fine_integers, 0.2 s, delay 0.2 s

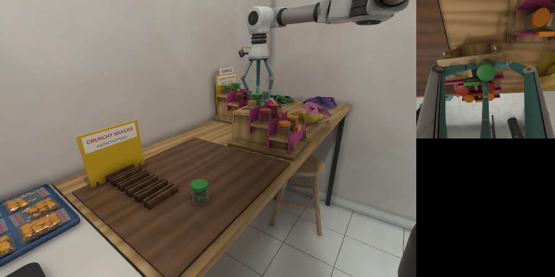R 540 -610 190, 1 -1 -100, -54 -84 1, 51, tips 0 -31 199, 28 16 199, -28 16 199. Base. Camera 89 233 370, 62 -70 -36, -76 -64 -6
53960,-61006,18993,30040,-8809,227,5074,0,-3140,19877,2773,1638,19891,-2761,1559,19892,0,0,0

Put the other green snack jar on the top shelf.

54000,-60880,20126,30042,-8811,232,5542,0,-3440,19977,3013,1705,19990,-2939,1672,19992,3,4,0
